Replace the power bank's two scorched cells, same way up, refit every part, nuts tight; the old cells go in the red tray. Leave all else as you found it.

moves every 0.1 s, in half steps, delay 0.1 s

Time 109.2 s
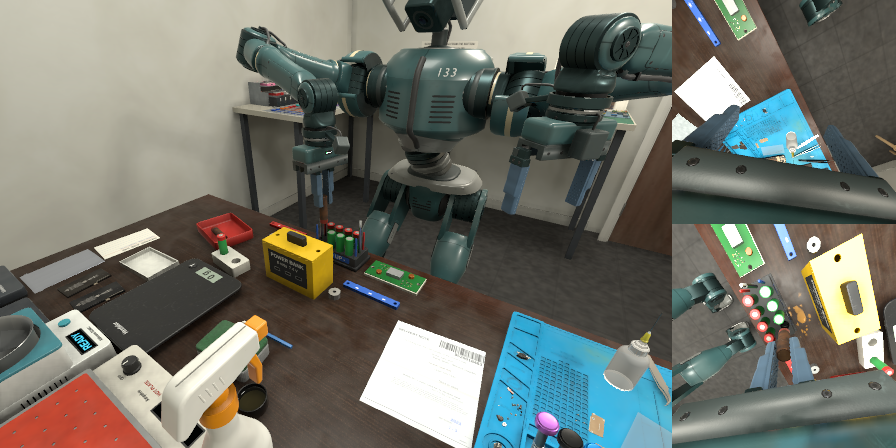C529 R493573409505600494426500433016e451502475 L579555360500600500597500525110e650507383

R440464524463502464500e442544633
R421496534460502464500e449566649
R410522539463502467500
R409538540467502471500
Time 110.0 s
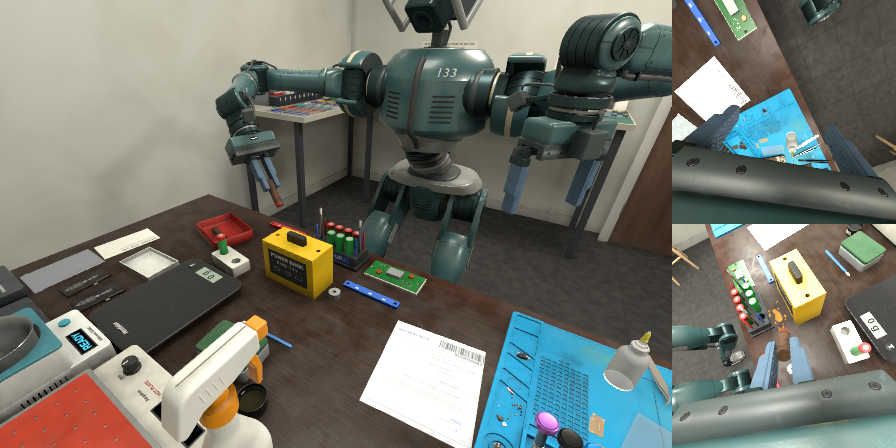C529 R461573423545572448424500435016e439524526 L579555360500600500597500525110e650507383

R409554540474500478500
R411552540476502481500
R416548539482502487500
R431540532490500493500
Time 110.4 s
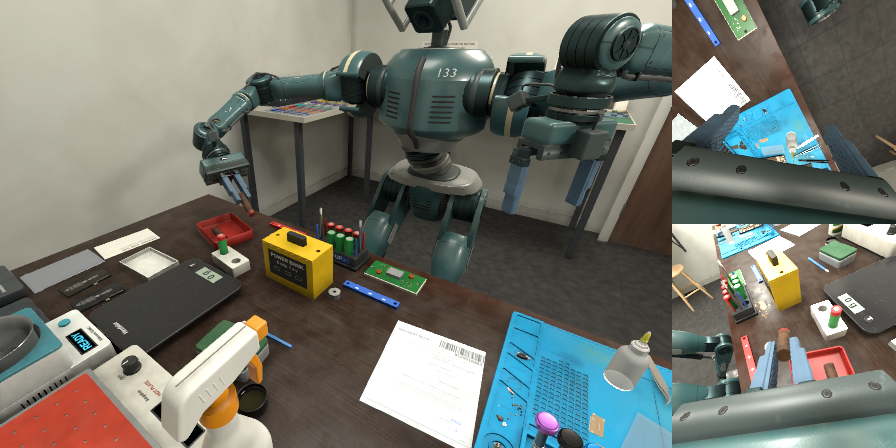C529 R441584432555553435423501436016e441532533 L579555360500600500597500525110e650507383

R451530522494500497500e496510482
R473518512
hold
hold
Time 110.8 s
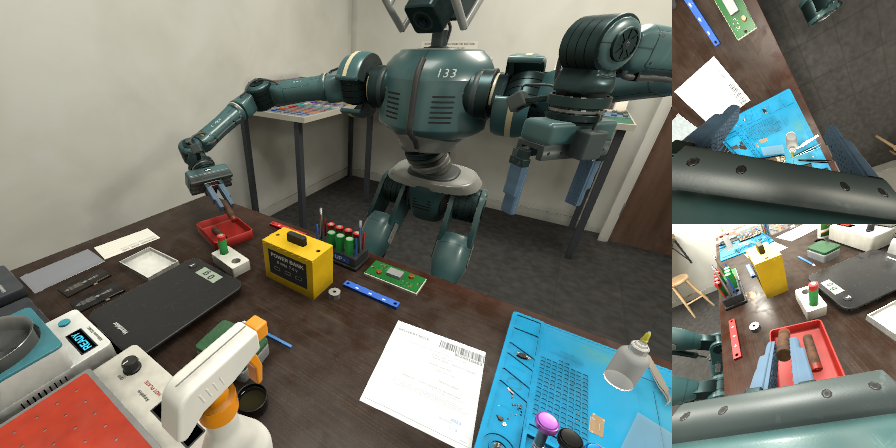C529 R430591437556547432423500436016e441535530 L579555360500600500597500525110e650507383

hold
R504512502
R508526503
R507534502
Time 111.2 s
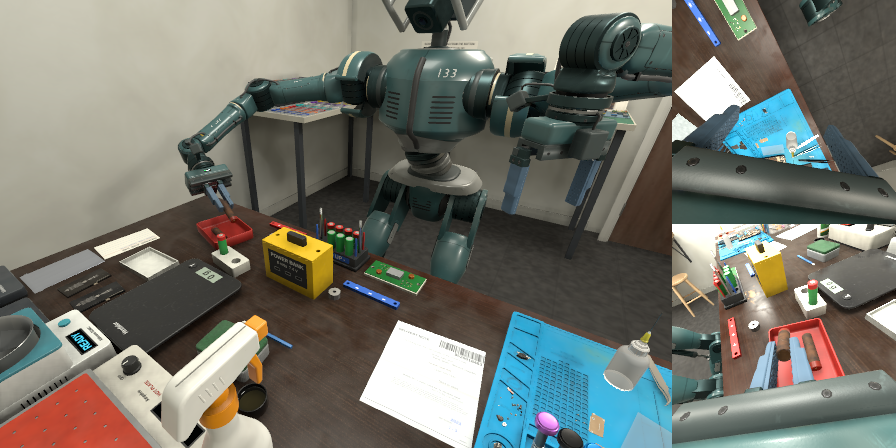C529 R430593437556547432423500436016e441536529 L579555360500600500597500525110e650507383

R504534502
R503526500500498500500
R500518500
hold
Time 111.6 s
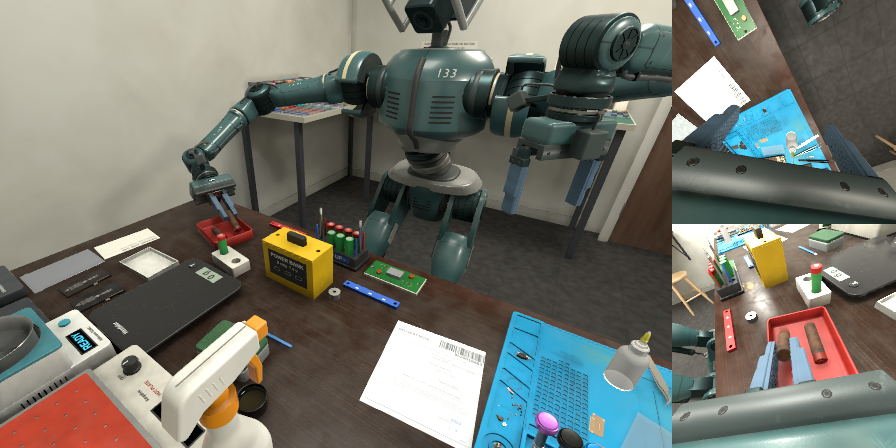C529 R431599437557547432423500436016e441539527 L579555360500600500597500525110e650507383

hold
hold
R500500500500500500512
hold
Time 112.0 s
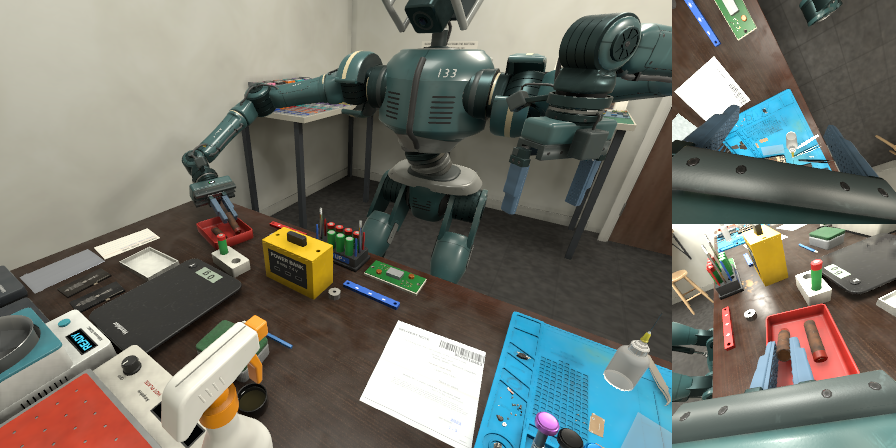C529 R431600437557547432423500436016e441539527 L579555360500600500597500525110e650507383

hold
hold
R501492499
R501474499
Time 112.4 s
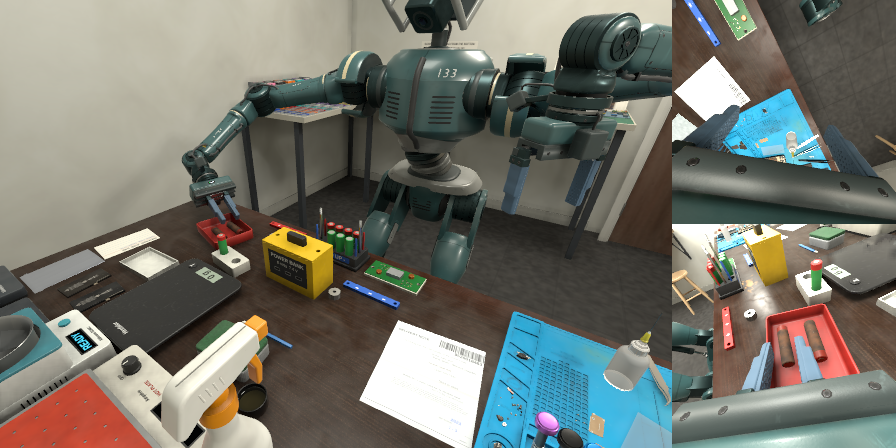C529 R431600437557547432423500436028e441539527 L579555360500600500597500525110e650507383

R503464486510498507500
R508466468524494519500
R511472454535488530504
R511478448539486538500
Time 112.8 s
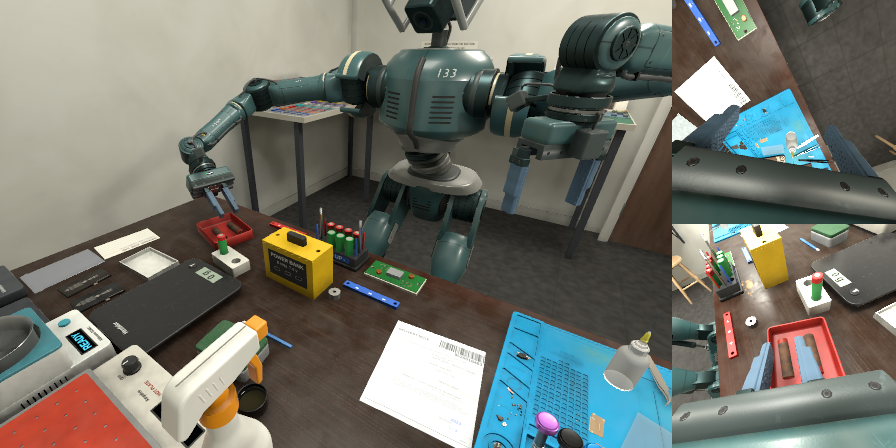C529 R433593431553563443427500432032e439533524 L579555360500600500597500525110e650507383

R510484446542486541500
R507486444541486543500e495448405 Le500498500
R506486442541486546500
R506484442540486548500
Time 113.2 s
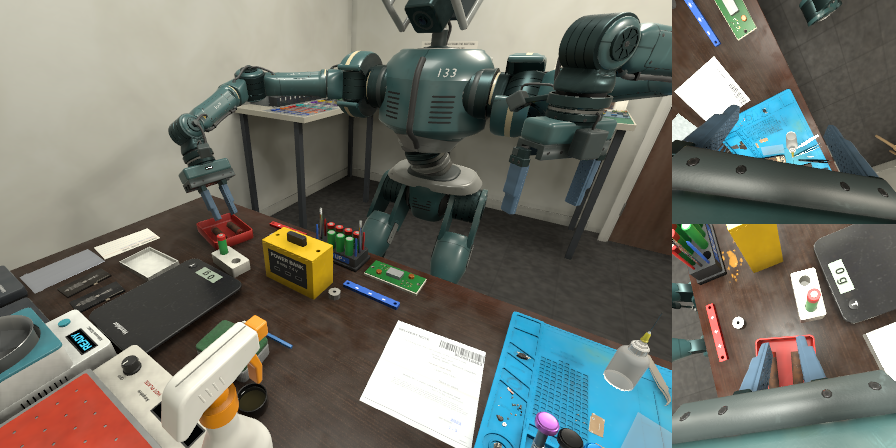C529 R435589421536588468433500425032e438525511 L579555360500600500597500525110e650507383

R506484439536486546500
R506482436534486545500
R507484444528490535500
R508486456514494520500
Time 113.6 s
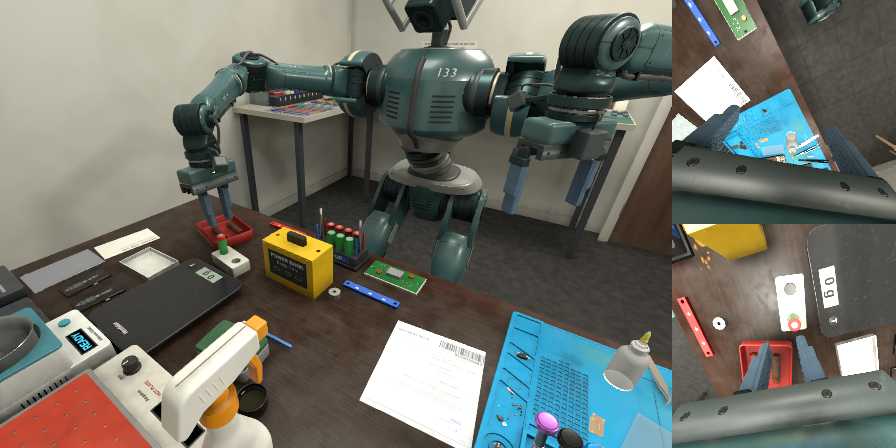C529 R436586407506600496441500419032e443516485 L579555360500600500597500525110e650507383

R505492473504498507500
hold
hold
hold
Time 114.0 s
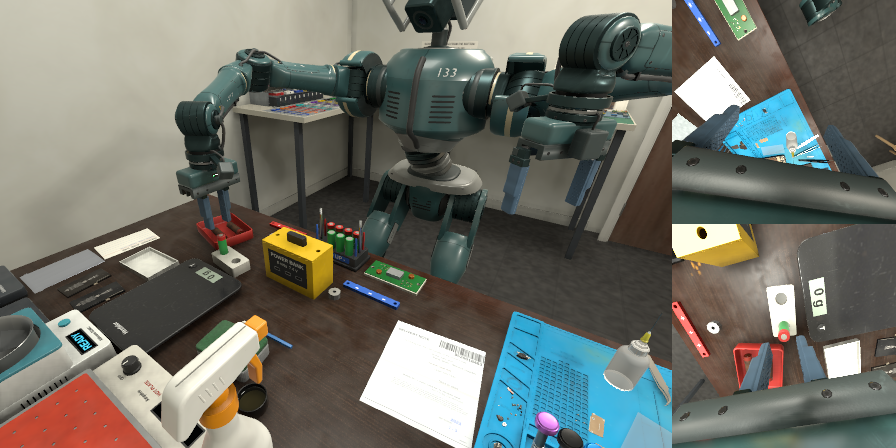C529 R437584403500600500442500418032e448514475 L579555360500600500597500525110e650507383

R500518500
R500538500
R500548500
R500544500
